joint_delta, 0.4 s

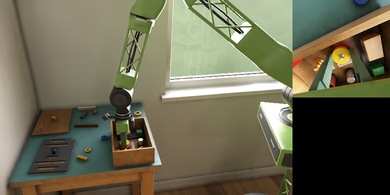R joints -10 48 116 1 16 -2, 767 125 21, 0 0 -100, 20 -98 0, 40. Torso joints 669. Base. Camera 494 939 681, 19 -87 -45, -98 -21 0

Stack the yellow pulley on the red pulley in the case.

R500500500503501497510 B500500500
